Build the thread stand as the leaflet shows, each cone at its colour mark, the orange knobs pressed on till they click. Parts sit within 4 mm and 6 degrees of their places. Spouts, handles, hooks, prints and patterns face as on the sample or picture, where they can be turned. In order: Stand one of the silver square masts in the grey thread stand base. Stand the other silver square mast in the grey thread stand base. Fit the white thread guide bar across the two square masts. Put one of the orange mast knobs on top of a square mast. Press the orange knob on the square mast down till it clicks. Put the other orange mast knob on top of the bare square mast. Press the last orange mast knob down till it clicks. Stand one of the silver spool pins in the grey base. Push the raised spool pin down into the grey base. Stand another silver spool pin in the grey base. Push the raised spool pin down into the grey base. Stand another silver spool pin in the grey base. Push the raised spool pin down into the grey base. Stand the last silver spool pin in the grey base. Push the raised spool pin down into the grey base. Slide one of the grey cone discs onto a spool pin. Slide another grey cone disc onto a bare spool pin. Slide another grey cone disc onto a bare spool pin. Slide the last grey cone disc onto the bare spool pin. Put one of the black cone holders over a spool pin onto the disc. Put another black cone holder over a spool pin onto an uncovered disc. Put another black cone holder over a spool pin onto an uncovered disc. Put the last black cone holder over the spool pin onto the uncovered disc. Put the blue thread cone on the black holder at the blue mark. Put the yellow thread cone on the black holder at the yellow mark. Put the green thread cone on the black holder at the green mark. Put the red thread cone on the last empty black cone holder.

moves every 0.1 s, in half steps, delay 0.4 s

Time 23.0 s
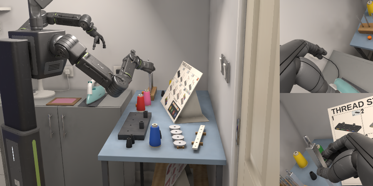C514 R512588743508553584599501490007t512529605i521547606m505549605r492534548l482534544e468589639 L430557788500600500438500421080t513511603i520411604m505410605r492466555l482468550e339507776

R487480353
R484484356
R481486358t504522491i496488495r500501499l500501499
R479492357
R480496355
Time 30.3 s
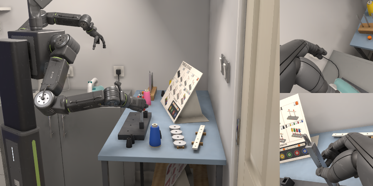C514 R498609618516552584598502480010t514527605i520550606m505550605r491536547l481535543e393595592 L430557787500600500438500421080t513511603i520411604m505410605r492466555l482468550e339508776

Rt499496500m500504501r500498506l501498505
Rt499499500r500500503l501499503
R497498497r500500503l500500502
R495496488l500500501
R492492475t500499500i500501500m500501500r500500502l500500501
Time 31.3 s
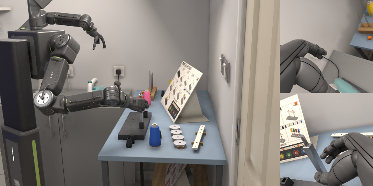C514 R497608615516553584598502480026t513520604i520558605m505558605r491535554l482533549e393594591 L430557788500600500438500421080t513511603i520411604m505410605r492466555l482468550e339508776

R435514532
R434524573498494499500
R438528603498494499500e436492528
R449528623498492499500e448472502
R461526634498490499500e466460480
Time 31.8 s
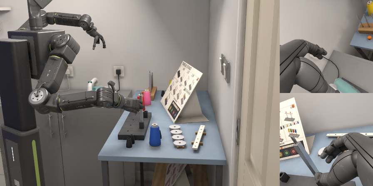C514 R489607609515553583598502481026t513520604i520559605m505559605r491534555l482533550e386592591 L430557787500600500438500421080t513511603i520411604m505410605r492466555l482468550e339508776

R470522639498490499500e487478486
R478518641498490499500
R485512643498490499500e520528516
R491508647498488499500e532542527
R495504646498488499500e543550533
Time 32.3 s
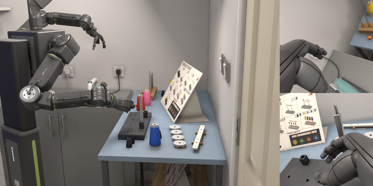C514 R479613633511555583599502486026t513520604i520559605m505559605r491534555l482532550e377588593 L429557788500600500438500421080t513511603i520411604m505410605r492466555l482468550e339507776

R495500646496488499500e553552533
R495496644496488499500e564550532
R495492644496488499500e574548533
R494490643496488499500e583548537
R492488643496488499500e590546543
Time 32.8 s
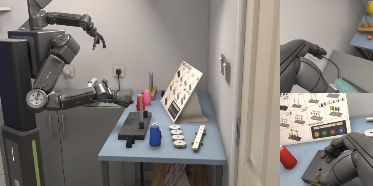C514 R477615663505556582600502493026t513520604i520559605m505559605r491534555l482532550e383597599 L430558788500600500438500421080t513511603i520411604m505410605r492466555l482468550e339508776

R487486644496488499500e596544549
R485482643498488499500e603540553
R481480642498490499500e600536567
R480478640496490499500e598532579
R478478641496490499500e583528598
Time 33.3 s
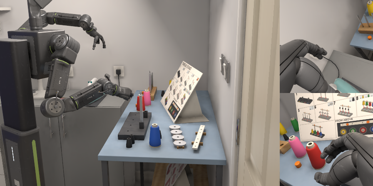C514 R475614693498559581600501502026t513520604i520559605m505559605r491534555l482532550e399606607 L430557788500600500438500421080t513511603i520411604m505410605r492466555l482468550e339507776

R476476641496490499500e581520603
R471476641498490499500e580512609
R470478637498492499500e576504608
R473480627498494499500e572496601
R475484611498494499500e557490593
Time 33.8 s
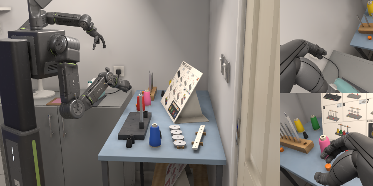C514 R471610722493560579600500508026t513520604i520559605m505559605r491534555l482532550e417613624 L430557788500600500438500421080t513511603i520411604m505410605r492466555l482468550e339507776

R481490584e543488570
R486494556e530490548
R491496531e519494528
hold
hold
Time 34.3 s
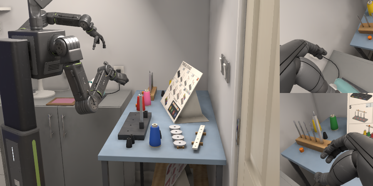C514 R466606748490561578599500513026t513520604i520559605m505559605r491534555l482532550e430613643 L430558788500600500438500421080t513511603i520411604m505410605r492466555l482468550e339507776

hold
hold
hold
hold
R501500496
hold
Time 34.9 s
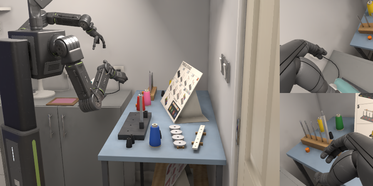C514 R465606752489561578599500513026t513520604i520559605m505559605r491534555l482532550e432612647 L429557788500600500438500421080t513511603i520411604m505410605r492466555l482468550e339507776

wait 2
B501500499
B505499490
B514498473
B523496456
B529495444
B532494440
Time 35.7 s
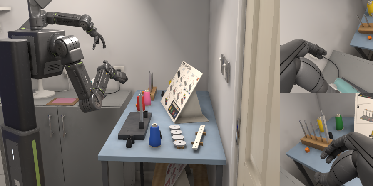C514 R466606751490561578599500513026t513520604i520559605m505559605r491534555l482532550e432612646 L430557788500600500438500422080t513511603i520411604m505410605r492466555l482468550e341507776

B531495442
B526496451
B517497466
B508498485
hold
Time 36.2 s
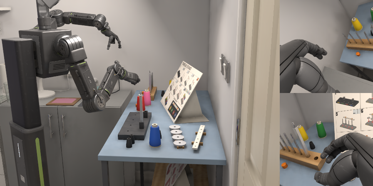C514 R495607738506562579600501492026t513520604i520559605m505559605r491534555l482532550e440612642 L468558781499600500423499436080t513511603i520411604m505410605r492466555l482468550e376508787

hold
hold
hold
hold
hold
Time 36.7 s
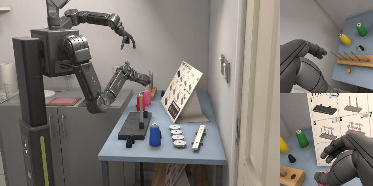C514 R502606731511561578599500486026t513520604i520559605m505559605r491534555l482532550e442612639 L477557776500600500419500441080t513511603i520411604m505410605r492466555l482468550e387507789

hold
hold
hold
hold
hold
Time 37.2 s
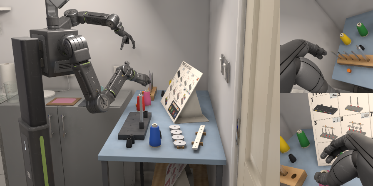C514 R502606732511561578599500486026t513520604i520559605m505559605r491534555l482532550e442612639 L478558776500600500419500441080t513511603i520411604m505410605r492466555l482468550e387507789

hold
R500500506e509498505
R503504518502500499500e519494507
R508508538504500499500e529490516
R516514556506500500500e531488531
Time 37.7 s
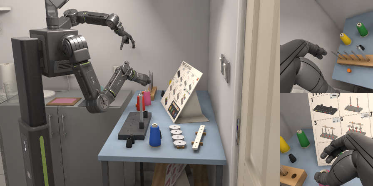C514 R502606732511561578599500486026t513520604i520559605m505559605r491534555l482532550e442612639 L478558776500600500419500441080t513511603i520411604m505410605r492466555l482468550e387507789

R524514577511498499500e542482545
R528514593515498498500e550476553
R531520600518498497500e558468553
R529528599519498497500e560464554
R523536589516498496500e548466553
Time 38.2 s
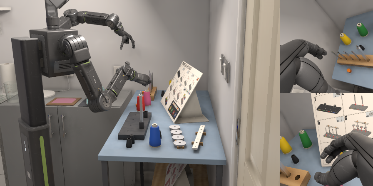C514 R504608739511560580599500486026t513520604i520559605m505559605r491534555l482532550e447610644 L478557776500600500419500441080t513511603i520411604m505410605r492466555l482468550e387507789

R518536578513498497500e528474557
R509528557
R504518538506498500500
R500510521
hold
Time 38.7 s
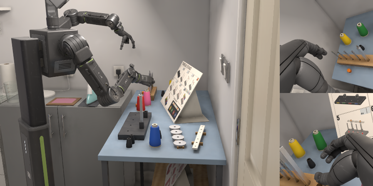C514 R510613759511550586599500487026t513520604i520559605m505559605r491534555l482532550e457604655 L478558776500600500419500441080t513511603i520411604m505410605r492466555l482468550e387507789

hold
hold
hold
R501500504
R503504513500498500500
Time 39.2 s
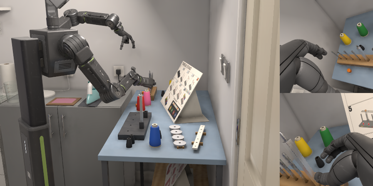C514 R511617766510547588599500488026t513520604i520559605m505559605r491534555l482532550e457603659 L477557776500600500419500441080t513511603i520411604m505410605r492466555l482468550e387507789

R505510526500496500500
R506514537498496499500
R505516543498496499500
R505516543498496499500t500502500i500497500m500497500
R503512536t500504500i500495500m500495500
R501508525t500504500i500495500m500495500
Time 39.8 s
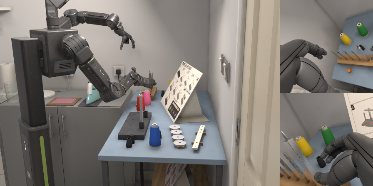C514 R512618768509547588599500490026t513520604i520559605m505559605r491534555l482532550e457602663 L477557776500600500419500441080t513511603i520411604m505410605r492466555l482468550e387507789

R500504515t500504500i500495500m500495500
Rt500503500i500495500m500495500
Rt500503500i500495500m500495500
Rt500504500i500494500m500494500
Ri500494500m500494500
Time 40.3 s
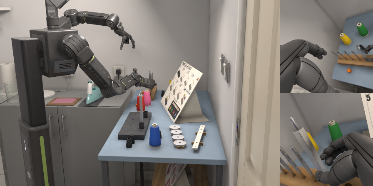C514 R513621777507548588600500492017t513524604i520553605m505553606r491534555l482532550e457598671 L477557776500600500419500441080t513511603i520411604m505410605r492466555l482468550e387507789

Rt500499500m500498500
Rt500508497i499497498m500497497
Rt501517495i498494497m500494496r500500498l501500498
Rt502523492i498492496m500491495
Rt502521492r500500497
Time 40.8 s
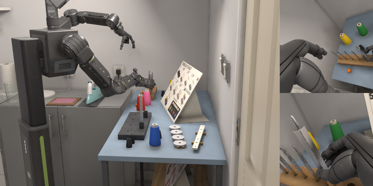C514 R513621777507548588600500492009t513525605i520547606m505547606r491534555l482532550e457598671 L477557776500600500419500441080t513511603i520411604m505410605r492466555l482468550e387507789

R499492498i498490496m499489495l501500498
R499482498r500500498
R499464498502500501500r500500498l501500498
R499442498e522488494
R498424491501500502500t503520492r500500498l500500498
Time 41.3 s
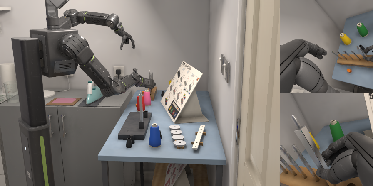C514 R513621777507548588600500492007t513528604i520547605m507547605r491534553l482532548e457598671 L478558776500600500419500441080t513511603i520411604m505410605r492466555l482468550e387507789

R500410479
R503412453r500500498
R505422422
R505438393r500501498l500501499
R505454375e526512389
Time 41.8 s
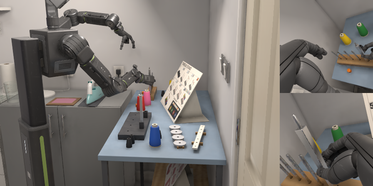C514 R513612776507547588600501491007t513528604i520547605m507547606r492533550l483533545e460597669 L477557776500600500419500441080t513511603i520411604m505410605r492466555l482468550e387507789

R507468363500500500500e521510377
R506478358500502500500e515504369
R504484358e508498367
R502486357e502490364
R500488357e497480362
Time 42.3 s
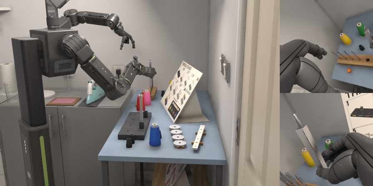C514 R515598759507547588600501491007t513528604i520547605m507547605r492534548l482533544e466599650 L477557776500600500419500441080t513511603i520411604m505410605r492466555l482468550e387507789

R496488358499502498500e491470359
R489488358
R483488358500502500500
R479490357500502500500
R477490359500502500500
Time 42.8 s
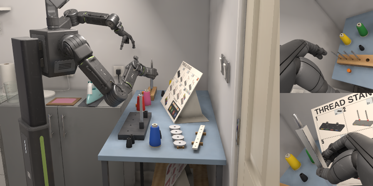C514 R516595730508547588600501490007t513528604i520547605m507547605r492534548l482533544e466597622 L478557776500600500419500441080t513511603i520411604m505410605r492466555l482468550e387507789

R474492360
R472494362500502500500
R469494363
R469496365
R469502365498502499500
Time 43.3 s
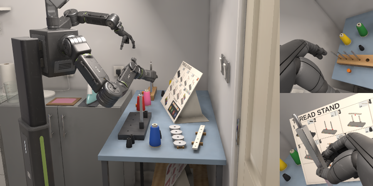C514 R512593697510548587599501488007t513528604i520547605m507547605r492534548l482533544e458585592 L478557776500600500419500441080t513511603i520411604m505410605r492466555l482468550e387507789

R469508365
R471518374e381448450
R474528391e397462467
R481534418e426480484
R488536447
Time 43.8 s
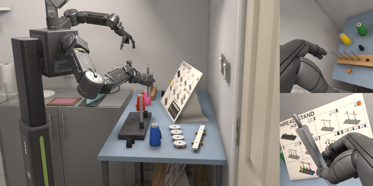C514 R507593673510548587599501487007t513528604i520547605m507547605r492534548l482533544e438568572 L478557776500600500419500441080t513511603i520411604m505410605r492466555l482468550e387507789

R493528473
hold
Rt503520492m498488494r500501499l500501499
hold
hold
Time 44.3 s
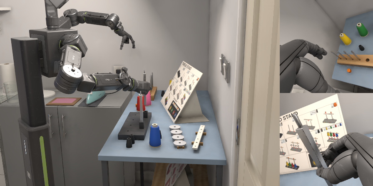C514 R503600654511548587599501487007t513528604i520547605m507547605r492534548l482533544e423564567 L478557776500600500419500441080t513511603i520411604m505410605r492466555l482468550e387508789

hold
hold
hold
hold
hold
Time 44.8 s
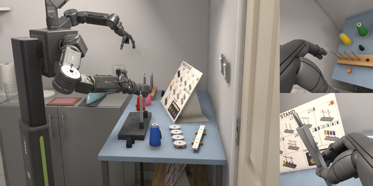C514 R503601654511548587599501487006t514528604i520547605m507547605r492535547l482534543e423564568 L478557776500600500419500441080t513511603i520411604m505410605r492466555l482468550e387508789

R496502505499502498500
R497510510499502496500
R499518518498504493500
R500526523496504491500
R500526521
R500522516498502493500
R498514508
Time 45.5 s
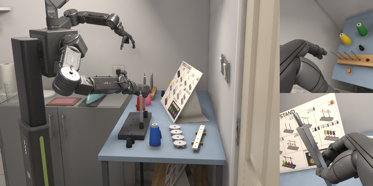C514 R503603656514548586599498485006t514528604i520547605m507546605r492535547l482534543e422568569 L478557776500600500419500441080t513511603i520411604m505410605r492466555l482468550e387508789

hold
hold
Ri498491497m498489494r500501500l500501500
R498498501
hold
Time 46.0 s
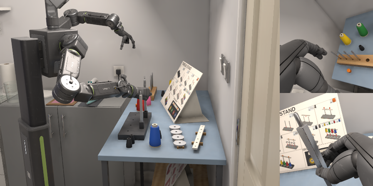C514 R504607658517549586599495484006t514528604i520547605m507546605r492535547l482534543e420576573 L478557776500600500419500441080t513511603i520411604m505410605r492466555l482468550e387508789

hold
R498500501
R498502499
R498506499
R498508499
R498510499t501520492i498490496
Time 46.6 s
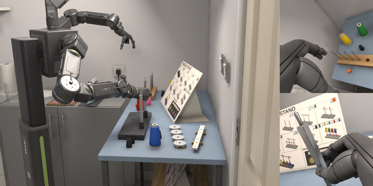C514 R504607658517549586599495484007t515528604i520548606m506546605r492536547l481535543e420576573 L478557776500600500419500441080t513511603i520411604m505410605r492466555l482468550e387508789

R498510499
hold
Rt499519493
R498506501499502502500
hold
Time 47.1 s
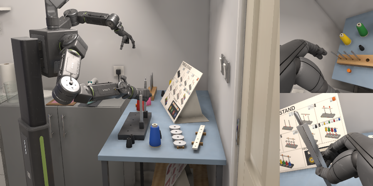C514 R504608658517549586599494484006t515528604i520548606m506546605r492536547l481535543e420577573 L478557776500600500419500441080t513511603i520411604m505410605r492466555l482468550e387507789

hold
R498506499
Rt497519493m498490495
R498502499
R498496499
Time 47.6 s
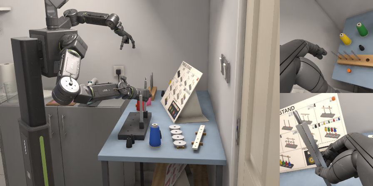C514 R504608658517549586598495483006t516528604i520548606m506546605r492536547l481535543e420578574 L478557776500600500419500441080t513511603i520411604m505410605r492466555l482468550e387508789

R498492499
R498488499
hold
hold
hold
hold
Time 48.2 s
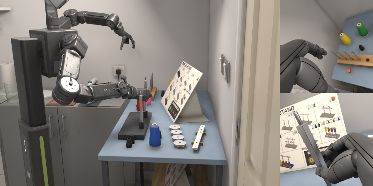C514 R504608658517549586598495483007t514528604i520548606m505547605r492536547l481535543e420577573 L478558776500600500419500441080t513511603i520411604m505410605r492466555l482468550e387508789

hold
R494498500
R491498502
hold
hold
hold
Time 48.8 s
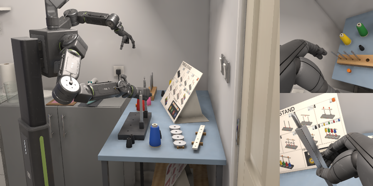C514 R504607658517549585598495483007t513528604i520547606m505547606r492536547l481535543e420576573 L478557776500600500419500441080t513511603i520411604m505410605r492466555l482468550e387508789

hold
R498502499
R498506499
R498510499
R496512501
hold
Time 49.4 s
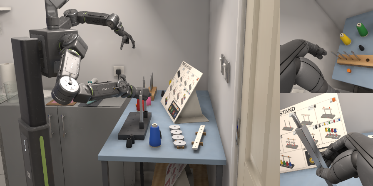C514 R503607659517549585598495483007t513528604i520547606m505547606r492536547l481535543e419577573 L478557776500600500419500441080t513511603i520411604m505410605r492466555l482468550e387508789

hold
R498502499
hold
hold
R498506499t502530485i497486494m499485492
